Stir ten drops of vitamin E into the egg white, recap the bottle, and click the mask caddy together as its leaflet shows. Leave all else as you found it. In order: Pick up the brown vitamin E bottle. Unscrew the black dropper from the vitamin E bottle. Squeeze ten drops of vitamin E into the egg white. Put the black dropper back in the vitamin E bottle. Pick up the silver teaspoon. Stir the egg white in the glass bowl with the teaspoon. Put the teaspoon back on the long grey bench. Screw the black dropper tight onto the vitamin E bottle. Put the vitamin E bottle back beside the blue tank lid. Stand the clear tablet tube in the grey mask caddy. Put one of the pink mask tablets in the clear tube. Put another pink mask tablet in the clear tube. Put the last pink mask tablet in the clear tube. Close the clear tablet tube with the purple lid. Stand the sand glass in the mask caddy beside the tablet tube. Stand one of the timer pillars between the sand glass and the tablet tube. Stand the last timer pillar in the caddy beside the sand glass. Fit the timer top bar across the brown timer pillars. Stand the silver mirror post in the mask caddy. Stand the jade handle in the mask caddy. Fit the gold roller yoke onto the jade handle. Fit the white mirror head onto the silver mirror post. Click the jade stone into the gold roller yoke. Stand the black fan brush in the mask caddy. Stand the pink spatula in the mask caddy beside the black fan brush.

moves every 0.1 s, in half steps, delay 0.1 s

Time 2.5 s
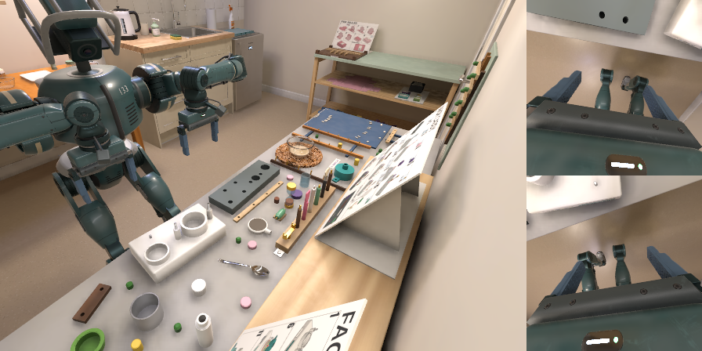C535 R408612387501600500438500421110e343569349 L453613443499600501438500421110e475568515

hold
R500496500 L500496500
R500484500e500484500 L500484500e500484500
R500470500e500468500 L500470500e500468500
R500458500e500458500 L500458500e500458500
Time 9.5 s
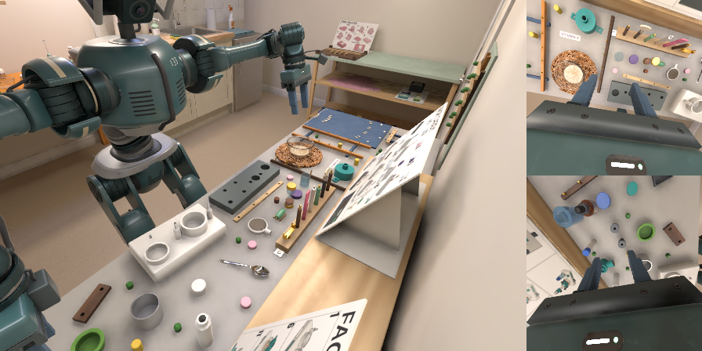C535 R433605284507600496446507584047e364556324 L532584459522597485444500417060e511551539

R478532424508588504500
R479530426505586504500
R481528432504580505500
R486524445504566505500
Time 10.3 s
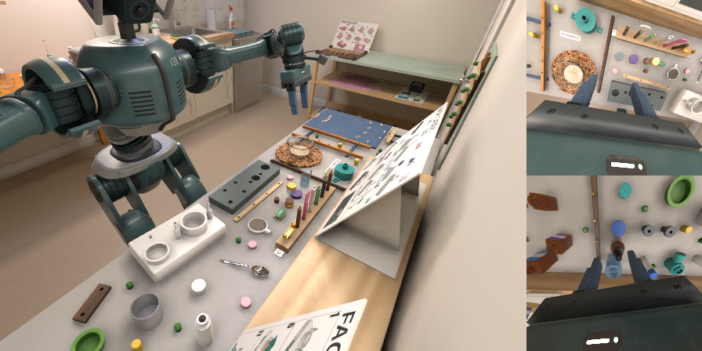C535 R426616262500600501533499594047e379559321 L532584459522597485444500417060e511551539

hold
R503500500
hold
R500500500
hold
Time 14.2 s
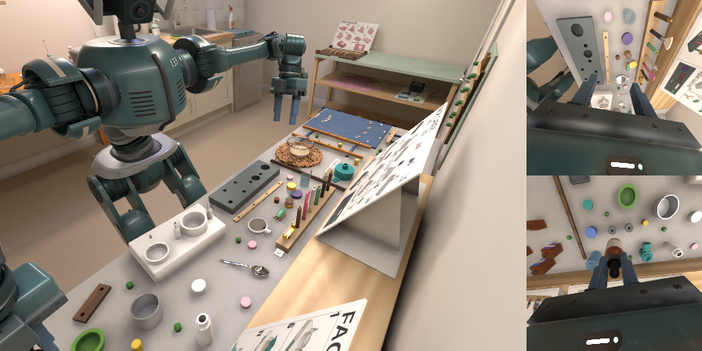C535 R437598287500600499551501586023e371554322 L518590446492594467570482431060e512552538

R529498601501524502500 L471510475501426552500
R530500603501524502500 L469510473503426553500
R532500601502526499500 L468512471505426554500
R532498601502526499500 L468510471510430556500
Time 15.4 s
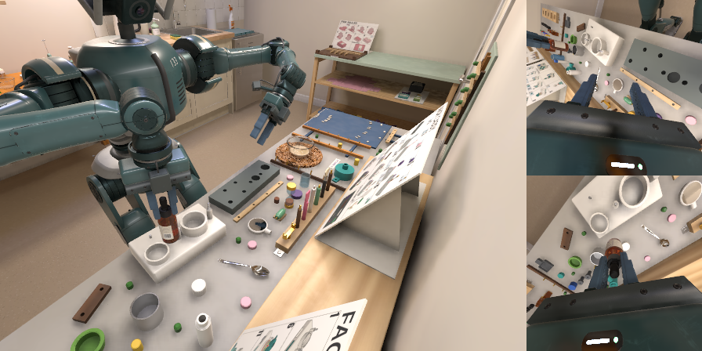C535 R457596353500600499589500546023e389548322 L497597428451570448520567571060e515555532

R528496599502524499500 L471508475534450565500
R528496599501524502500 L471508475537452565500
R529496598500524500500 L472508476537458565500
R529496598502524499500e584474542 L477506480531466554500e508500481
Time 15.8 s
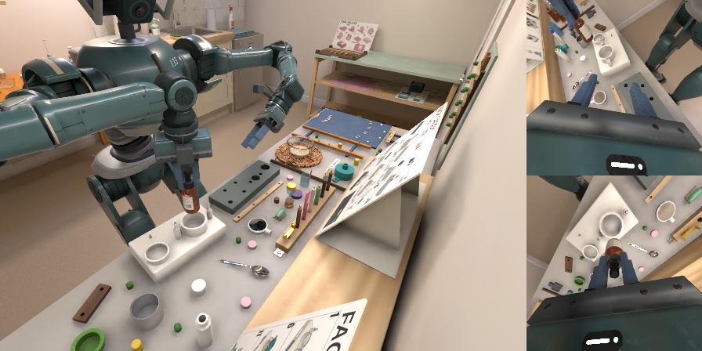C535 R463596376500600500596501529023e407545326 L490598422440557444461540583060e518557528

R529496598502524499500 L481504485525474543500
R527498595500524500500 L487504490519484531500
R526498588500522500500 L492504493512490519500
R521496567502516499500 L498500497506496508500
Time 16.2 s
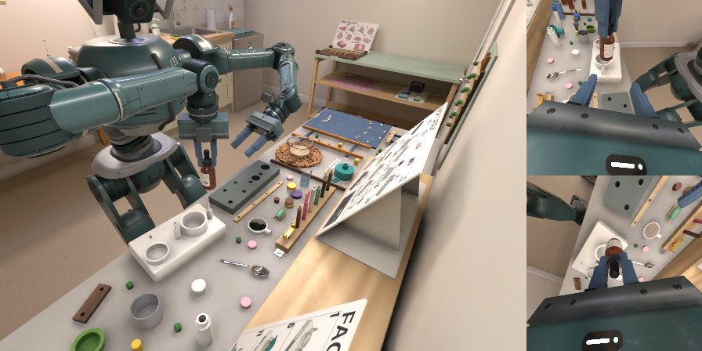C535 R470595397500600499599500511023e426540336 L486600419434548442436504577060e519558525

R513498543502510499500
R505500519
R501500504500502500500
R500498500
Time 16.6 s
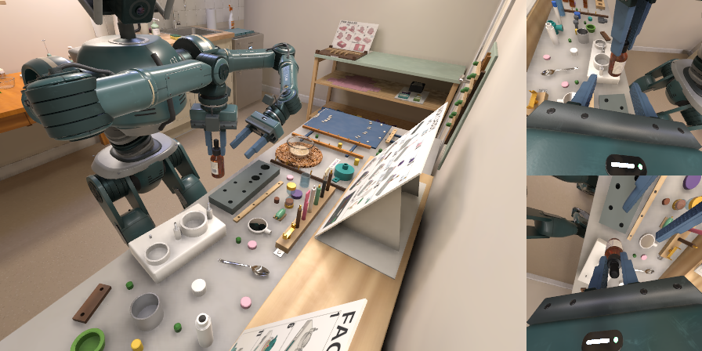C535 R473595408500600500600500502023e435538343 L485600418433547442435500576060e520558524

hold
hold
B499501500
B499503500
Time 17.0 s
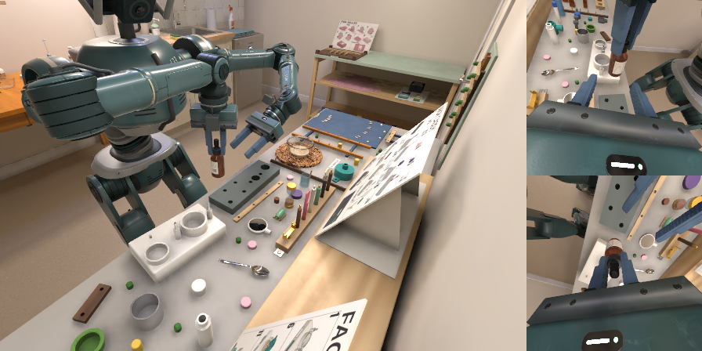C535 R473595408500600500600500502023e435538343 L485600418433547442435500576060e520558524

B499506500
B499509500
B499511500
B499513500
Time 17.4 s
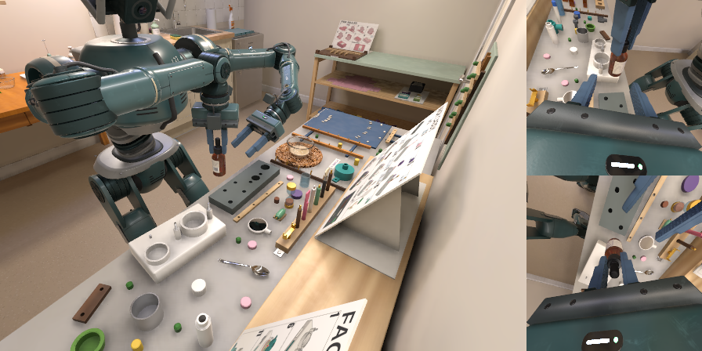C535 R474595410500600500600500502023e435538346 L486600421433547442435500576060e520558526

B498516500
B498518500
B498520500
R500500500 B498522500
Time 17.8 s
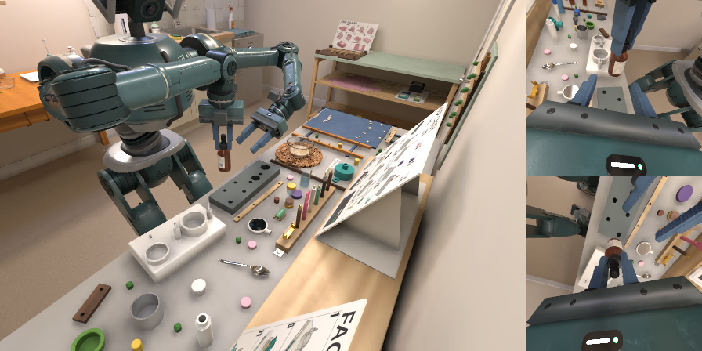C535 R477595416500600500600500502023e439538352 L489600427433547442435500576060e524558532

B497524500
B497526500
B497528500
B497529500
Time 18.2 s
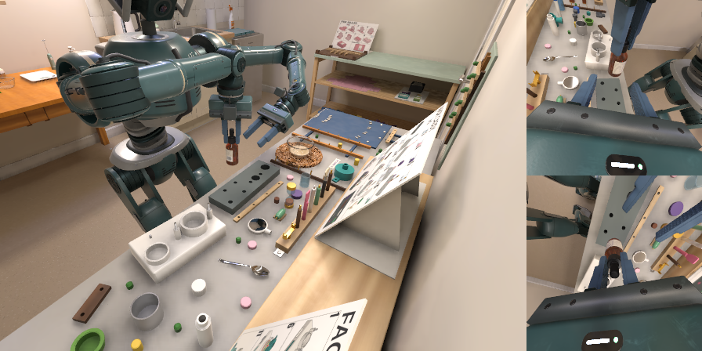C535 R482595426500600500600500502023e444538361 L494600436433547442435500576060e529558542

B497531500
B497533500
B496534500
B496535499
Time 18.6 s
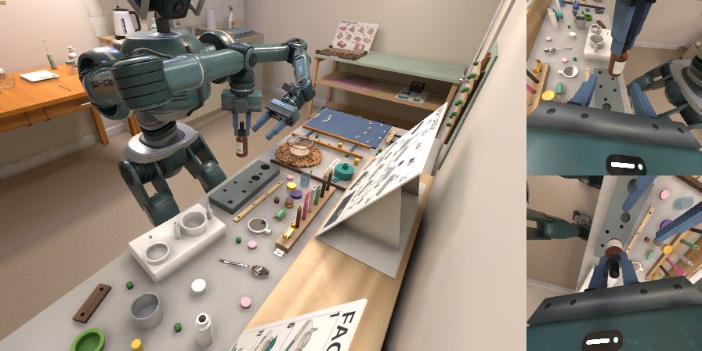C535 R489595438500600500600500502023e450538373 L501600448433547442435500576060e535558554

B496536499
B496537500
B496538500
B496538500
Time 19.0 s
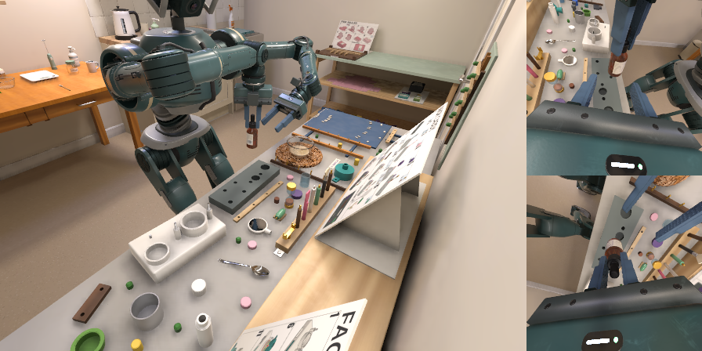C535 R496595452500600500600500502023e458538388 L508600463433547442435500576060e543558568

B496539500
B495539500
B495539500
B496539500
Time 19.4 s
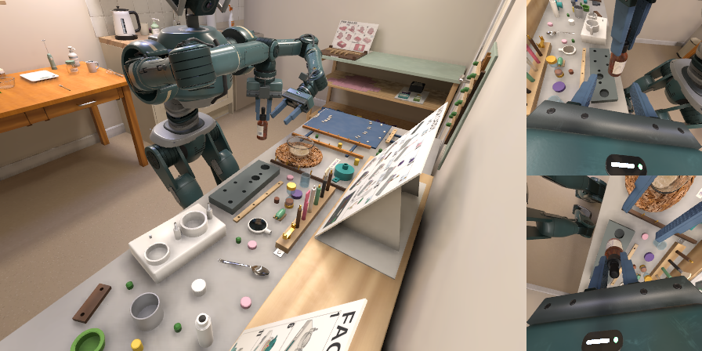C535 R504595468500600500600500502023e466538403 L517600478433547442435500576060e551558584

B496539500
B496539500
B496538500
B496538500
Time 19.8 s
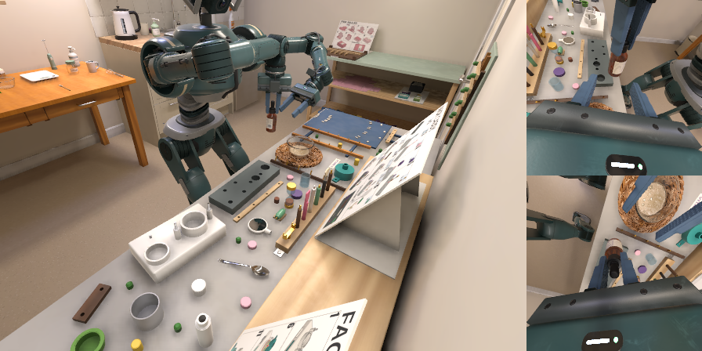C535 R513595483500600500600500502023e474538419 L525600494433547442435500576060e559558599

B496537500
B496536500
B496535500
B496533500
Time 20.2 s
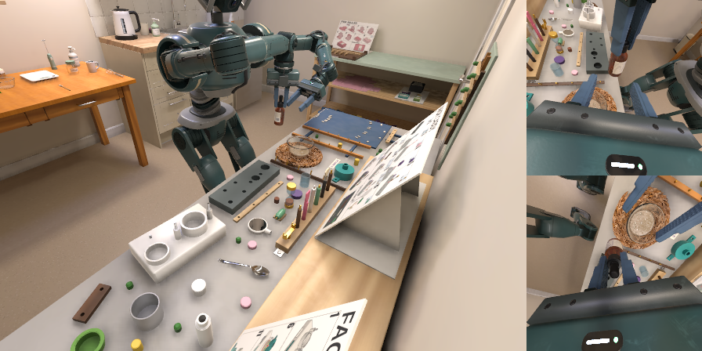C535 R520595498500600500600500502023e481538433 L532600508433547442435500576060e567558614

B497532500
B497530500
B497529499
B497527499
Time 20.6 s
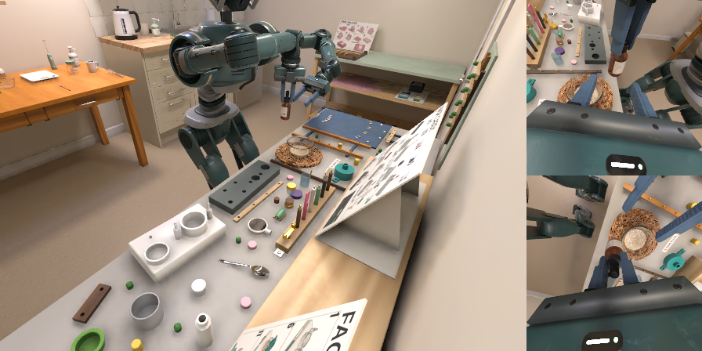C535 R527595511500600500600500502023e488538446 L539600521433547442435500576060e574558627

B497525500
B497524501
B498522500
B498519500
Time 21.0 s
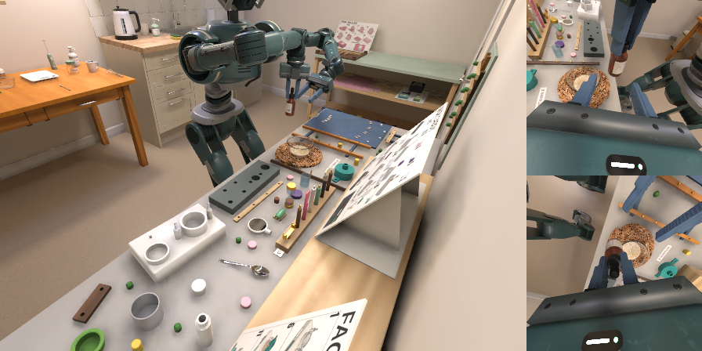C535 R533595522500600500600500502023e495538458 L545600532433547442435500576060e580558639

B498517500
B498515500
B499512500
B499510500
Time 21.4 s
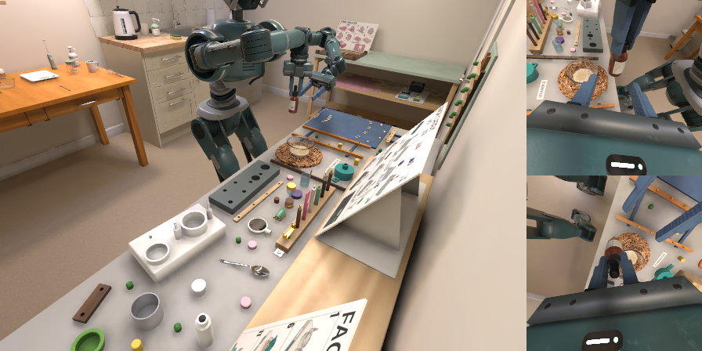C535 R536595528500600500600500502023e497538463 L548600538433547442435500576060e583558644

B499508500
B499505500
B500502500
hold
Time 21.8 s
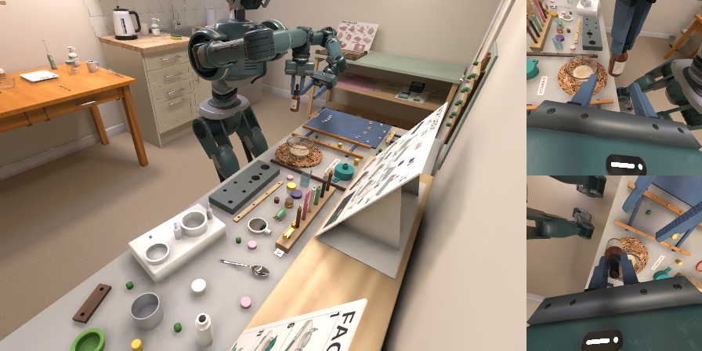C535 R538595531500600500600500502023e499538467 L550600542433547442435500576060e584558647

hold
hold
hold
R496492501 L496500501
